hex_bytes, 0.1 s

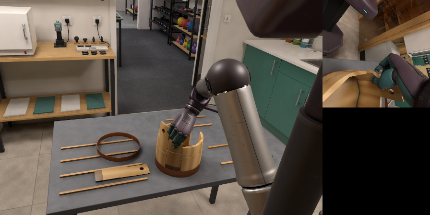R 96 573 791, -33 93 13, -33 1 -94, 2, tips 15 33 124, 16 56 125, 7 45 65, -10 42 58, -22 41 53. Base. Camera 729, 3 47 88, 100 -7 0

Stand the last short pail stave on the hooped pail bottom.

80B803817800800800FFF800800800800800800800800800800800800800800800800800800
